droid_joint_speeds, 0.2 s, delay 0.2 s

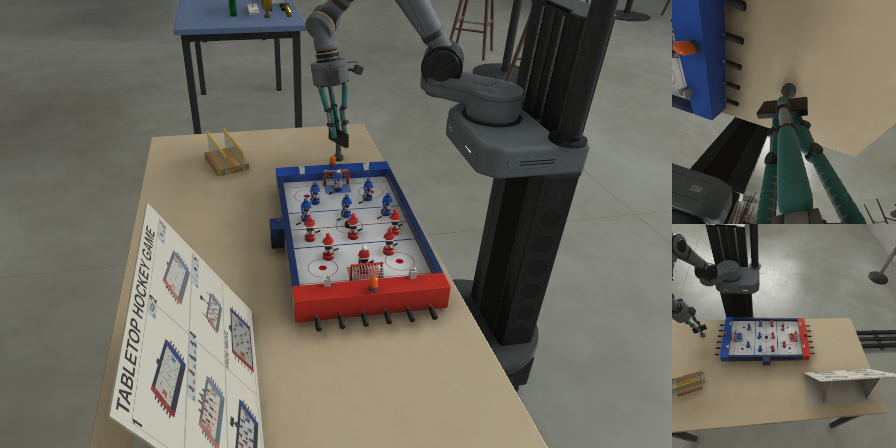R joints 47 -24 26 117 -3 59 -106, 433 -172 83, -12 23 -97, 84 -49 -22, 20. Torso joints 709. Base. Camera 703 1269 739, -15 -82 -55, -98 17 1

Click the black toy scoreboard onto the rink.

[-0.01, 0.01, -0.19, -0.08, -0.14, 0.32, -0.03, 0.91, 0.000, 0.000, 0.000, 0.00]
